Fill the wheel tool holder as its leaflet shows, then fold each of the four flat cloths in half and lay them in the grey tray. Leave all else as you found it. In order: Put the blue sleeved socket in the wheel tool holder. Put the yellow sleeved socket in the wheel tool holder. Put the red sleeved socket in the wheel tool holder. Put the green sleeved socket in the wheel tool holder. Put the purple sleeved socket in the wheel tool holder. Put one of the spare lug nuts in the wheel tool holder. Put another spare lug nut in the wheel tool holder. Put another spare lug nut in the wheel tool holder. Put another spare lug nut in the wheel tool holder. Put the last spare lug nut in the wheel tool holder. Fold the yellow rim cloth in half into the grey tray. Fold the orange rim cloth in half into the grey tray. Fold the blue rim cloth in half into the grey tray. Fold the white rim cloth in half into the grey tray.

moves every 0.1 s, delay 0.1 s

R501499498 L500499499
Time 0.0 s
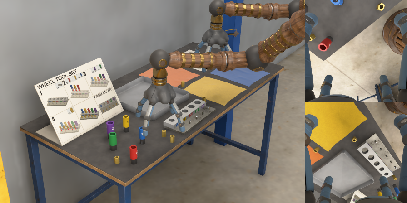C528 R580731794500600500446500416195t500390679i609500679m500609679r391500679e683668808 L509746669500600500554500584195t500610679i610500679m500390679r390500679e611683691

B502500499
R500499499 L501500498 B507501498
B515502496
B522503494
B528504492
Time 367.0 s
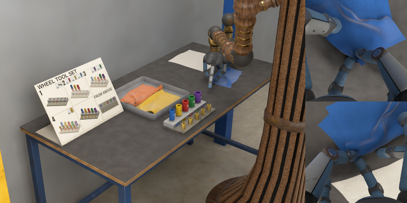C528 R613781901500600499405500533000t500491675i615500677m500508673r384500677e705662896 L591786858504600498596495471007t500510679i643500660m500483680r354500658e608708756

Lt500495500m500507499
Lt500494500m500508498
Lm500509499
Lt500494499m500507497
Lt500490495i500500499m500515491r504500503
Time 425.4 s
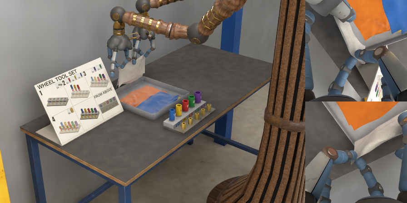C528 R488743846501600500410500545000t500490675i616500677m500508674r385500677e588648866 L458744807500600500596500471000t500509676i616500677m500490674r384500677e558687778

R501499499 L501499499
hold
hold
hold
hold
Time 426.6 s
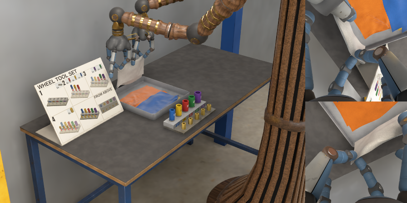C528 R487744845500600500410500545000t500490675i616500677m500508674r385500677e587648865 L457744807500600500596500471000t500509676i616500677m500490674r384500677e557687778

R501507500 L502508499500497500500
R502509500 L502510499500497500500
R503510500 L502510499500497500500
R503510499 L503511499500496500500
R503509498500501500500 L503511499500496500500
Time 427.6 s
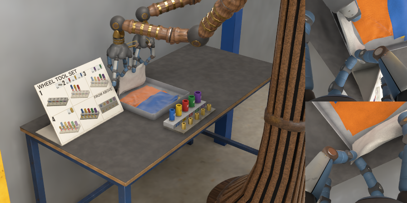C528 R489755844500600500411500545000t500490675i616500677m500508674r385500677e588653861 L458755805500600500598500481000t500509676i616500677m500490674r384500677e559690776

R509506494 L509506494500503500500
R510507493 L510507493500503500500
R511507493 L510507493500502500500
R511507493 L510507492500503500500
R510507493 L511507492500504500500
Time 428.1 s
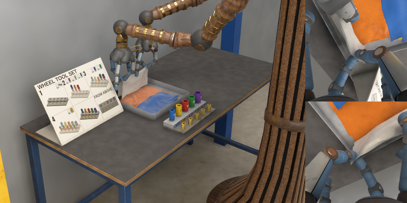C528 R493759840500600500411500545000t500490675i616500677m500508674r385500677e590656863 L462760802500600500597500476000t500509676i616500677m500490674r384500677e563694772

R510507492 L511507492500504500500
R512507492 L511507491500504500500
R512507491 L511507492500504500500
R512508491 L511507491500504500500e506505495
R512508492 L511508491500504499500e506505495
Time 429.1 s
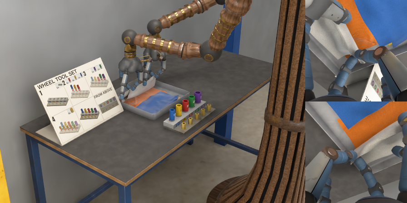C528 R504769832500600500411500545000t500490675i616500677m500508674r385500677e597664866 L473769793500600500593500462000t500509676i616500677m500490674r384500677e573704762

R511509492 L511509491500503500500
R511510492 L511510492500503500500
R510510492 L510510493500502500500
R510509493 L510510493500502500500
R509508494 L509509493
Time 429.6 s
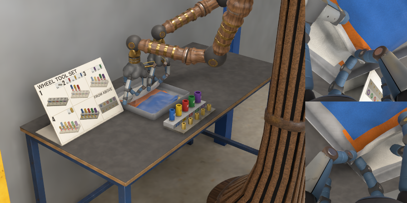C528 R509775827500600500411500545000t500490675i616500677m500508674r385500677e600667865 L479775789500600500590500457000t500509676i616500677m500490674r384500677e578708755

R509508494 L509509493
R508507494 L508507495501501500500
R507506495 L506506495
R505504496 L505504496
R503503497 L504503498
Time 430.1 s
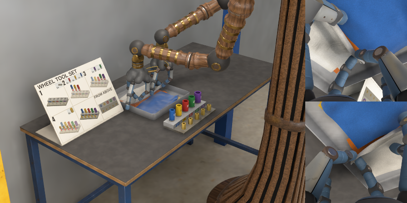C528 R513779824500600500411500545000t500490675i616500677m500508674r385500677e602670865 L482780786500600500589500455000t500509676i616500677m500490674r384500677e581711749

R502501499
hold
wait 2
Rm500476483
Rt500509493i507500496m500485489r492500496 Lt500490492i508500496m500516489r493500496
Rt500496500i517500491m500502499r481500490 Lt500504499i517500491m500499499r483500491
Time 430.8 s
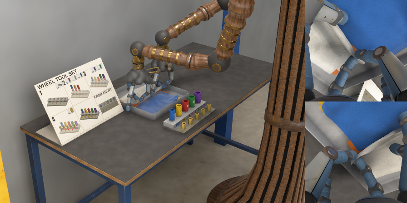C528 R514780824500600500411500545000t500489675i616500677m500508674r384500677e602670864 L483781785500600500589500455000t500509676i616500677m500490674r384500677e581711748

Rt500487504i522500486m500515505r478500487 Lt500514503i521500487m500487504r478500487
Rt500486505i520500486m500518506r484500489 Lt500516504i518500488m500484506r481500487
Ri515500488r489500492 Li514500489r488500490
Ri509500493m500506502r491500492 Lt500504501i510500492r491500492
Rr493500494 Lm500498500
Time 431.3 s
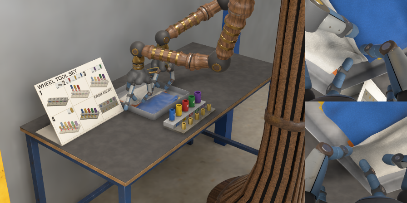C528 R514780824500600500411500545030t500475679i643500659m500525679r359500662e602670864 L483781785500600500589500455030t500525679i642500661m500476679r358500661e581711748

Rt500500499 Lt500499500
hold
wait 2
R502499499 L502499499
R504499498 L504499498
R506498496e499498501 L506498496
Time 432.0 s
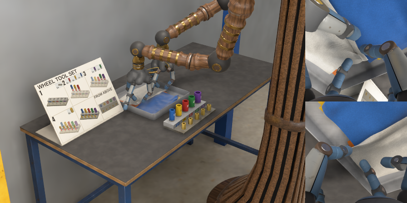C528 R514780823500600500411500545030t500475678i646500657m500525679r354500657e602670864 L483781785500600500589500455030t500525679i646500657m500475679r354500657e581711748

R508497495 L508497494
R509496494 L510496493
R510493493 L510492493
R509488493 L509487493
R507484495 L507484495
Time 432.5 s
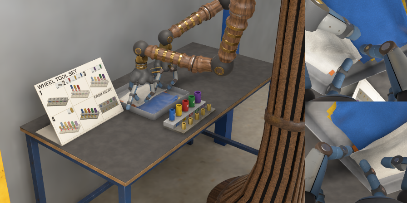C528 R518778820500600500411500545030t500475678i646500657m500525679r354500657e604670867 L487778782500600500589500455030t500525679i646500657m500475679r354500657e584713743

R504482498 L504483497
R503482499e498492507 L503482498
R503482498e497491506 L503481498e499498510
R503481498 L503481499
R503481498 L504481499
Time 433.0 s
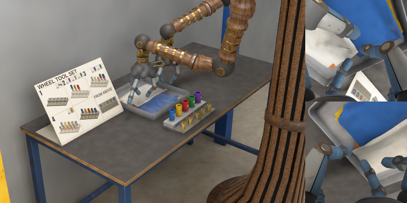C528 R520769819499600500411499545030t500475678i646500657m500525679r354500657e605667871 L489769780500600501589500455030t500525679i646500657m500475679r354500657e585714742

R504482498 L504481498
R504482498 L503481497
R503481498 L503482498
R503482498e497491504 L503482498
R503484498 L503484498
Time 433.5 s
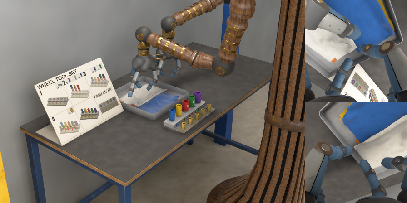C528 R521758818499600500411500545030t500475678i646500657m500525679r354500657e606664875 L490759780500600501589500455030t500525679i646500657m500475679r354500657e585714743

R502486498 L503487498
R502490499 L503490499
R502493499 L502492499
hold
hold
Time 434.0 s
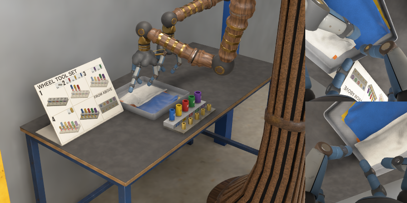C528 R522753817500600500411500545030t500475678i646500657m500525679r354500657e605661876 L491753779500600500589500455030t500525679i646500657m500475679r354500657e585713744

R501499500
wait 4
R502500500 L502499500
hold
hold
hold
R505497501t500494501m500506500 L502497497t500506500m500494500
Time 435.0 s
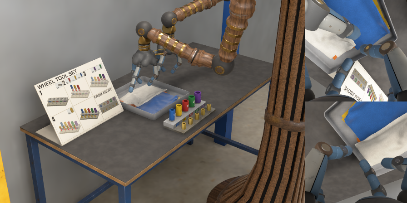C528 R522753817500600500411500545030t500475678i646500657m500525679r354500657e605661876 L491753779500600500589500455030t500525679i646500657m500475679r354500657e585713744

R509494502t500488501m500512500 L503494494500500501500t500512500m500489500
R513491504t500484500m500516500 L505491491501500502500t500516500m500484500
R517488504t500483500m500518500 L507489489502500502500t500517500m500482501
R518487505t500483500m500518500e510495513 L507488488502500502500t500517500m500481501
R518488505t500483500m500519500e510494512 L506487487502500502500t500517500m500482500e505501500
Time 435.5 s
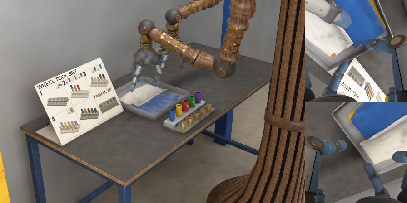C528 R528749819499600500411499545068t500455679i646500657m500543679r354500657e610661881 L493749775498600502589503455068t500544679i646500657m500457679r354500657e586715739

R518488505t500488500m500514500 L505487488502500502500t500513500m500486500e511498513
R521487506 L507486487502500502500e516495522
R524485507 L509485484501500502500e519493527
R526482508 L510484482501500503500e519492528
R527482508 L510483482502500503500e516492526
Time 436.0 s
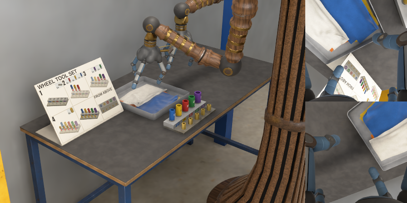C528 R539741823499600500411499545099t500441679i646500657m500560679r354500657e618658888 L496741767493600506589509455100t500560679i646500657m500440679r354500657e594714743

R527482507 L510482481502500502500e513491525
R526483507 L509483481501500502500e511490525
R526483507 L508483482501500503500e509490524
R525483507 L508483482501499503500e507490524
R522485506 L507485483501499502500e504490522
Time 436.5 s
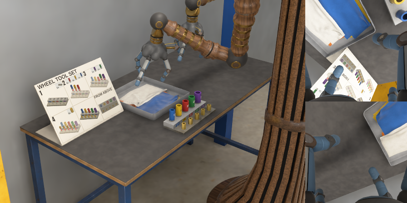C528 R553732827499600500411499545100t500441679i646500657m500560679r354500657e629655897 L500732758487599511588516456100t500560679i646500657m500440679r354500657e602710756

R519487505 L506487486501500502500e501490518
R514490503 L504490489501500502500e500492514
R510493501 L503493492e499495510
R505496500 L502496495e498497505
hold
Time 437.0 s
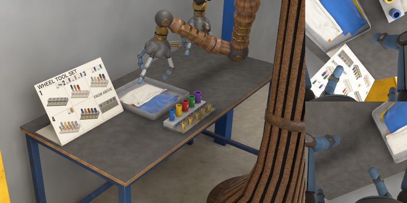C528 R562726830499600500411499545100t500441679i646500657m500560679r354500657e637652902 L503726752484598513588520456100t500560679i646500657m500440679r354500657e604705765

hold
hold
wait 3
R500500498 L500500498
hold
hold
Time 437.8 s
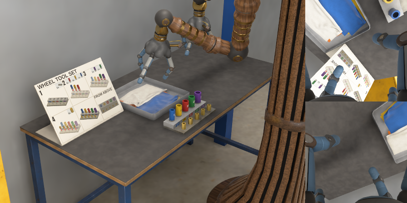C528 R561726830500600500411500545100t500441679i646500657m500560679r354500657e637652902 L503726752484598513588520456100t500560679i646500657m500440679r354500657e604705765

hold
hold
hold
hold
hold
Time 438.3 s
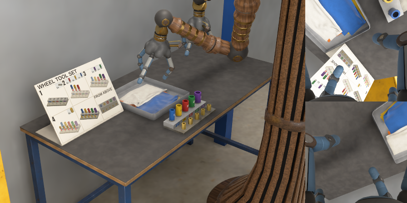C528 R561726830500600500411500545100t500441679i646500657m500560679r354500657e637652902 L503726752484598513588520456100t500560679i646500657m500440679r354500657e604705765

hold
hold
hold
hold
hold
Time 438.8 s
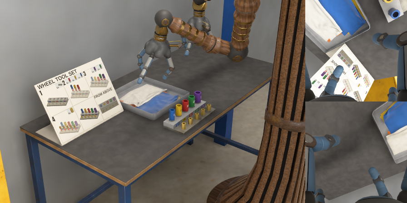C528 R561726830500600500411500545100t500441679i646500657m500560679r354500657e637652902 L503726752484598513588520456100t500560679i646500657m500440679r354500657e604705765

done
